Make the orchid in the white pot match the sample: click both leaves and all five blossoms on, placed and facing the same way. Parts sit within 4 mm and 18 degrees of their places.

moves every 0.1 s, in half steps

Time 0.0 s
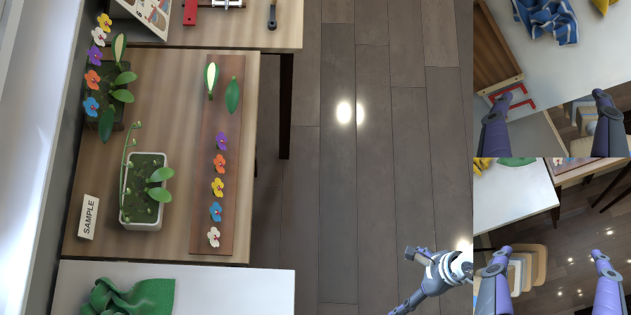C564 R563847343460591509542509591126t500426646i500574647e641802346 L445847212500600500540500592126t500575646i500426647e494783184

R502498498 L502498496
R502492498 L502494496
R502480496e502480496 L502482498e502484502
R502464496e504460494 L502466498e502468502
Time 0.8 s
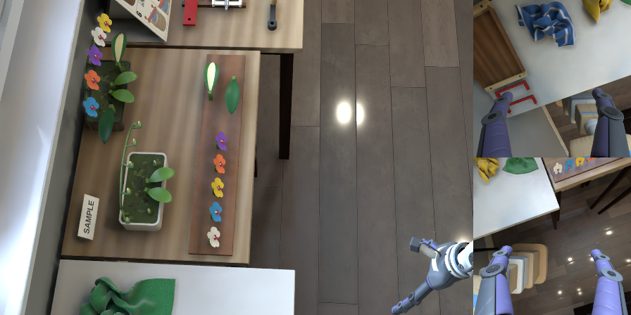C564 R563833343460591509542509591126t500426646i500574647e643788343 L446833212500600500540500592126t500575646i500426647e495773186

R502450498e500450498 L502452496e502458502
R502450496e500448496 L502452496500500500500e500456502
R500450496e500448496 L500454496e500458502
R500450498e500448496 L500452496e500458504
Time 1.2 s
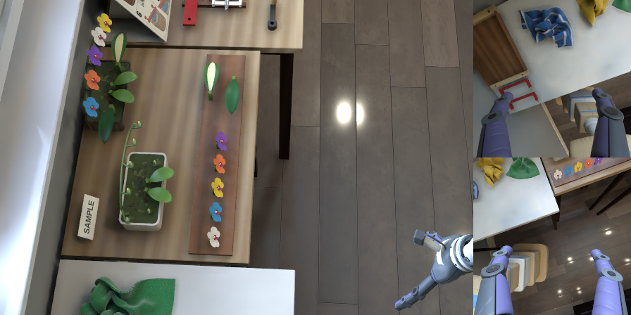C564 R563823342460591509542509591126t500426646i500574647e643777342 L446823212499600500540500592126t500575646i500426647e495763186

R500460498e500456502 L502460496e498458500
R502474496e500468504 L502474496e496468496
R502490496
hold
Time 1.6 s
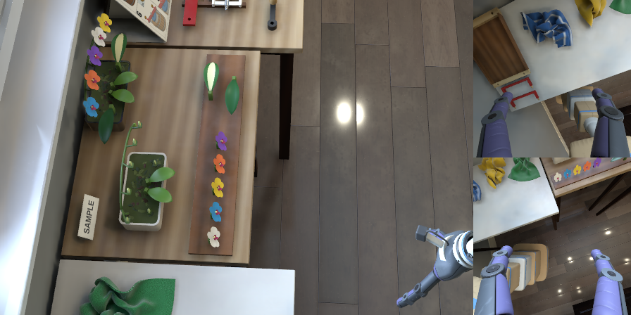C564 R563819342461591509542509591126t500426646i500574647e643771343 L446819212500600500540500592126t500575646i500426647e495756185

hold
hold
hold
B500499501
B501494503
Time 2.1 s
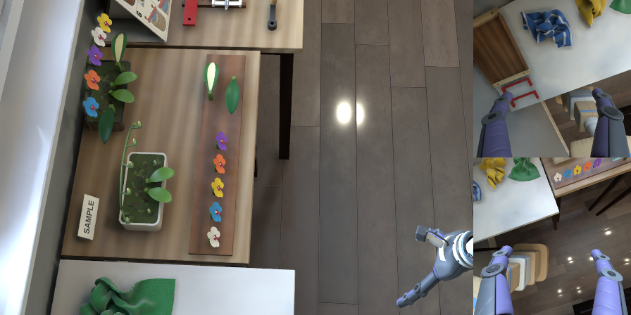C564 R563819342460591509541509591126t500426646i500574647e643771343 L446819212500600500540500592126t500575646i500426647e495757185

B503486506
B505477510
B507468514
B510460518
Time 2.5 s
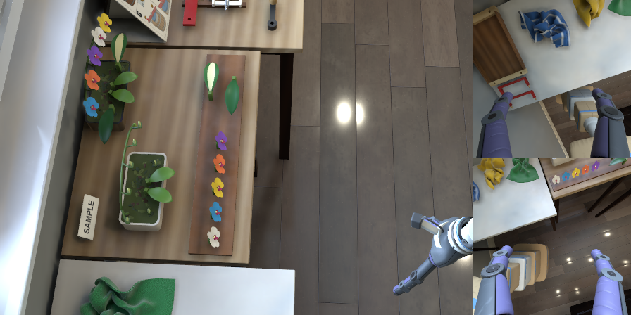C564 R561819350460591509539508592126t500426646i500574647e642771353 L448819216500600500538500593126t500575646i500426647e498757192

B511453521
B513447525
B514442527
B515438528
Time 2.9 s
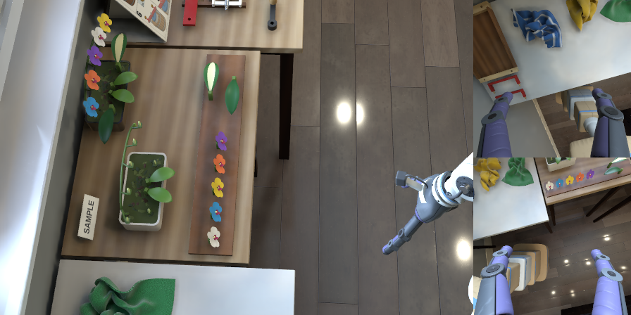C564 R557819371460591506533509594126t500426646i500574647e637771379 L453819230500600500531500595126t500575646i500426647e504757209

B516433530
B517430532
R502498502 B517430532
L502498498 B517429532
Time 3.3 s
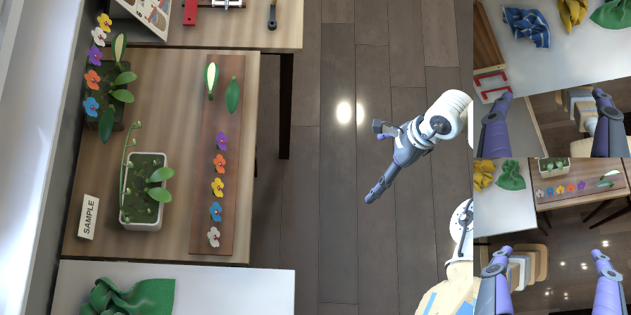C564 R549819398459591502524509597126t500426646i500574647e628771413 L458819248499600500522500597126t500575646i500426647e511757231

B518429533
B517433531
B516435530
B515438528
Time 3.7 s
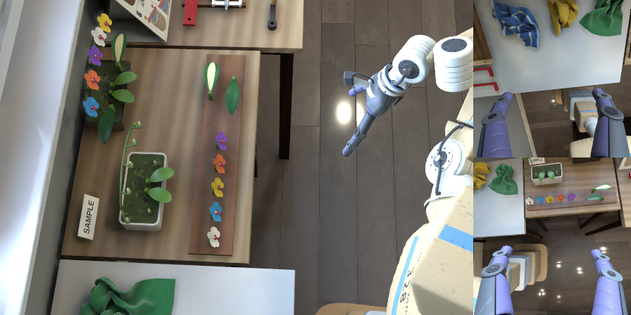C564 R538819424460591498515509598126t500426646i500574647e615771446 L461819266500600500513500599126t500575646i500426647e516757254

B514443526
L504498498 B512449523
B510456520
B508464517
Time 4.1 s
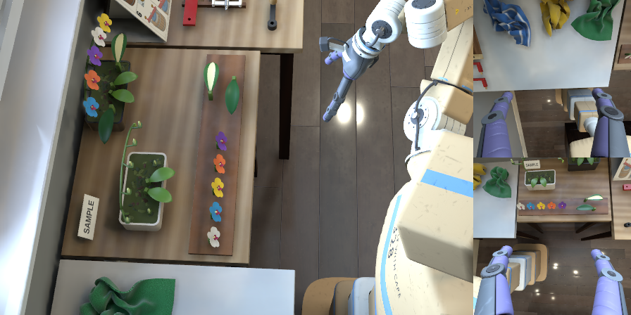C564 R528819443460591495508509599126t500426646i500574647e604771470 L463819281500600500506500600126t500575646i500426647e518757272

B506472513
B504480509
B503488505
hold
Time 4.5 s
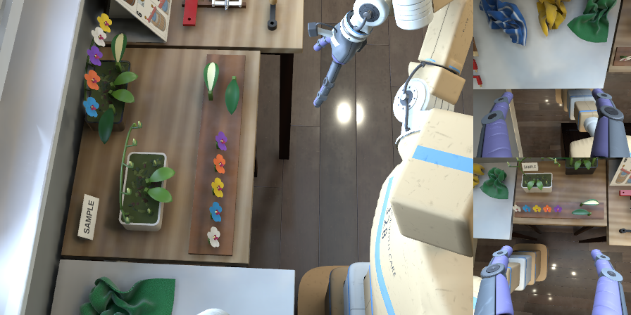C564 R524819451460591494505509599126t500426646i500574647e599771480 L463819286500600500503500600126t500575646i500426647e519756279

hold
hold
hold
hold
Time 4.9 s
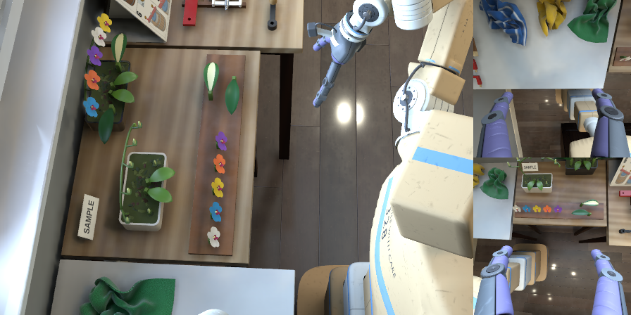C564 R524819451460591494505509600126t500426646i500574647e599771481 L463819286499600500503500600126t500575646i500426647e519756280

hold
hold
hold
hold
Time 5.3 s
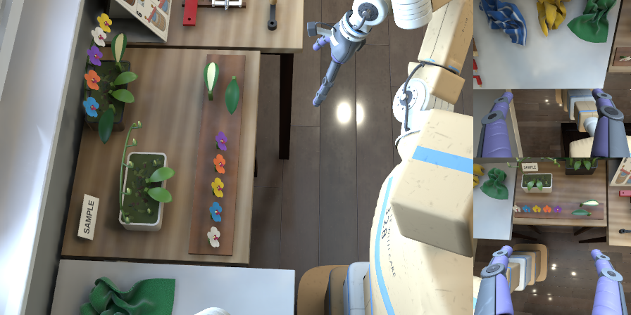C564 R524819451460591494505509599126t500426646i500574647e599771481 L463819286500600500503500600126t500575646i500426647e519757280

hold
R498498496496504502500
R490498493492508502500
R484500491488514503500
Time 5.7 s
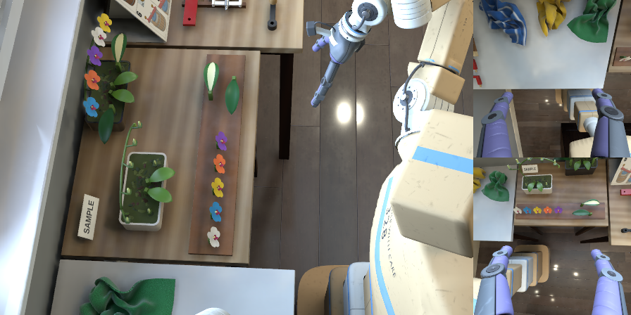C564 R523819450459591493508512599126t500426646i500574647e598772481 L463819286500600500503500600126t500575646i500426647e519757280

R479500487484518503500
R473500484480524505500
R469500480474528504500e469518520
R463502478468532504500e465526524
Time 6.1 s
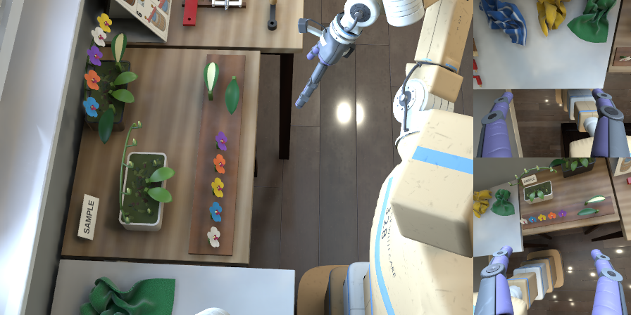C564 R517819447455588486523526594126t500426646i500574647e594774484 L463819286499600500503500600126t500575646i500426647e519756280

R459502476462538502500e463528524
R456502471456542501500
R452500467450546499500
R450500467444550497500
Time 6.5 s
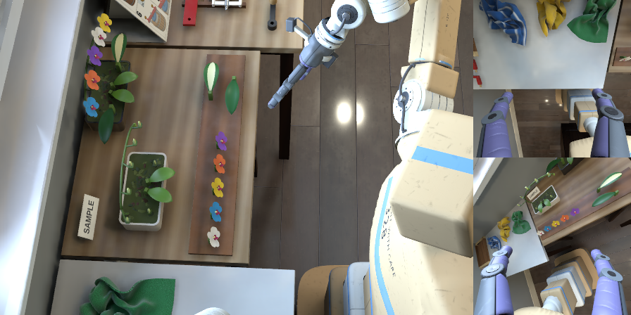C564 R507820442449582473548552570126t500426646i500574647e586780489 L463819286499600500503500600126t500575646i500426647e519757280

R448500467436556492500e456552525
R446498467430558490500e456562527
R444498469423562485500e457566521
R444498471417564479500e461564516
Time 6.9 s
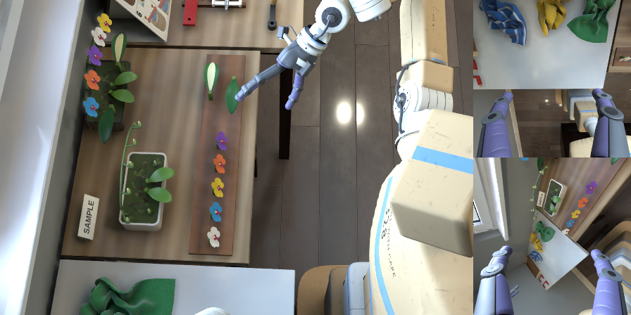C564 R494820435441569458572569514126t500426646i500574647e578791493 L463819286499600500503500600126t500575646i500426647e519756280

R444496473409566475500
R443496479406566470500
R445498487402564466500
R444502495396566462500e476580501
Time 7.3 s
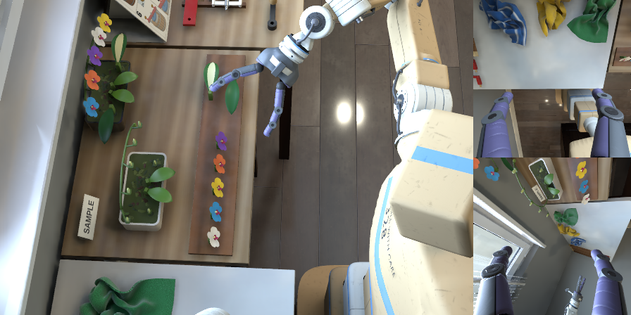C564 R482820431432550447572534440126t500426646i500574647e571806495 L463819286499600500503500600126t500575646i500426647e519756280

R448504503394564460500e482582495
R451508511388564455500e490582491
R453514519386562455500e491584485
R456522527385560453500e497584482
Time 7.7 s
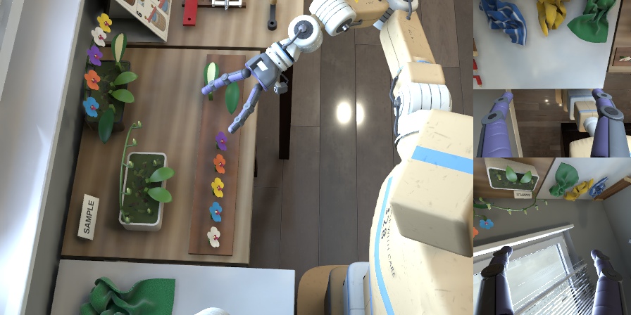C564 R470822433421532448535455418126t500426646i500574647e568823494 L463819286500600500503500600126t500575646i500426647e519757280

R462528536384558455500e503578478
R467538542386556457500e510574475
R473544547390554459500e514570473
R479550549392552462500e514566469
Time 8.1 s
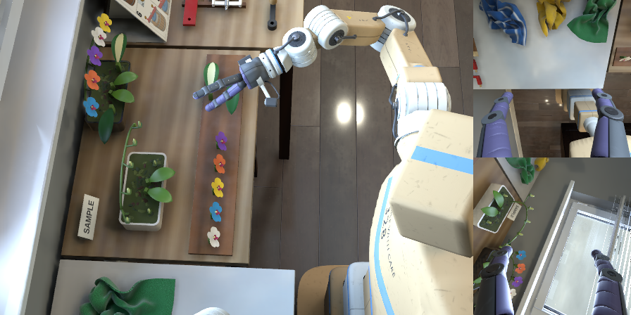C564 R462829443410521462487403477126t500426646i500574647e570839489 L463819286499600500503500600126t500575646i500426647e519757280

R485556549396550466500e518562467
R491562550398550468500e520558465
R499564548403550472500e520552465
R505564546411548475500e520546467
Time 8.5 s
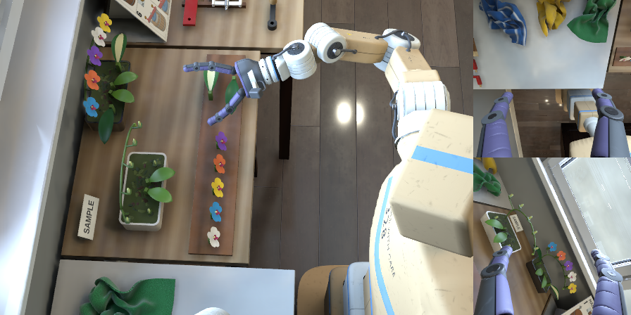C564 R459842454404521480471421554126t500426646i500574647e575851482 L463819286500600500503500600126t500575646i500426647e519756279

R510562543419544479500e520540469
R512560539425542482500e518536469
R514556533435538484500e516530471
R516552527443534487500e516526475
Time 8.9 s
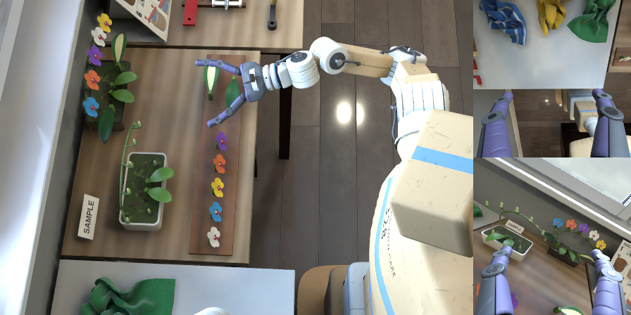C564 R461856463404528495486467593126t500426646i500574647e580859475 L463819286500600500503500600126t500575646i500426647e519756280

R517544521454530491500e513520479
R515536517462526494500
R513528513470520494500
R510518509480514495500
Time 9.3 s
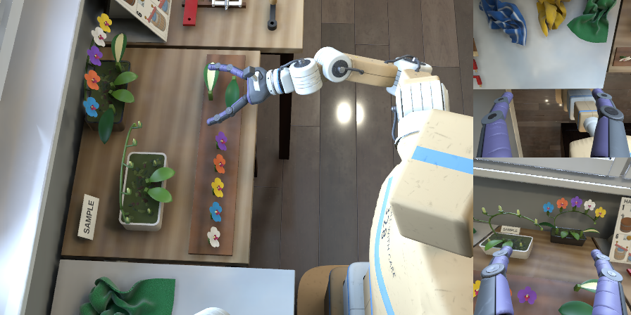C564 R464865468406533504503496600126t500426646i500574647e583862471 L463819286500600500503500600126t500575646i500426647e519757280

R508508504490508497500
hold
hold
hold
hold
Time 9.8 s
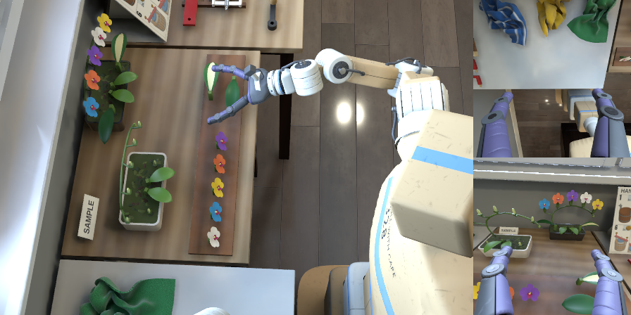C564 R464866468406534506506500600126t500426646i500574647e583863470 L463819286500600500503500600126t500575646i500426647e519757280

hold
R502494496
hold
R502494496
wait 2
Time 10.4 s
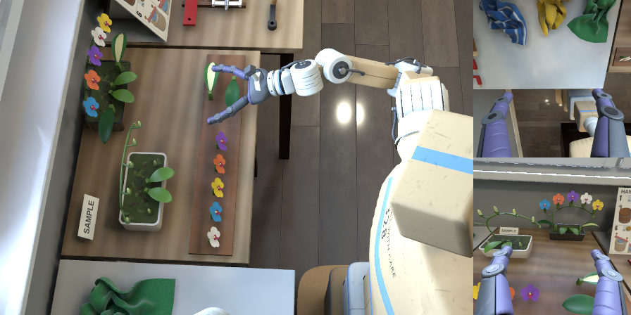C564 R464866468406534506506500600126t500426646i500574647e583863470 L463819286500600500503500600126t500575646i500426647e519757280

R511506511502500498500t500503500i500497500
R521518525502500496500t500512500i500488500
R534534542502500492500
R541546554505500490500t500510500i500489500
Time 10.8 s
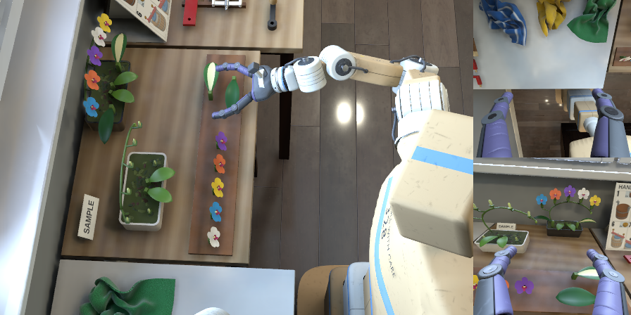C564 R468870473407537506506499600112t500435646i500564647e587862471 L463819286500600500503500600126t500575646i500426647e519757280

R548556567505500488500t500507500i500490500
R552558571505500486500t500506500i500489500
R554562573507500486500t500505500i500489500e533476512
R552560571507500486500t500506500i500489500
